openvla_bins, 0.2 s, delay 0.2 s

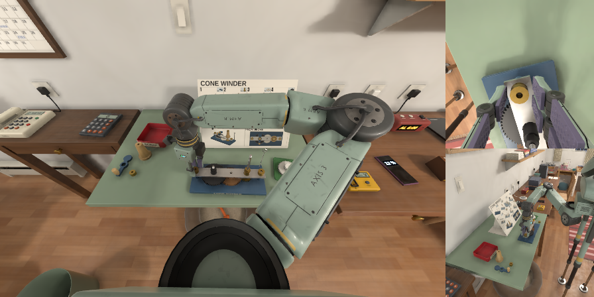R -104 71 551, 0 66 75, 28 -72 63, 33. Base. Head 1 49. Camera 543, 0 -66 -75

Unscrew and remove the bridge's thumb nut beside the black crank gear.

128 128 128 128 188 195 71 128 128 128 128 128
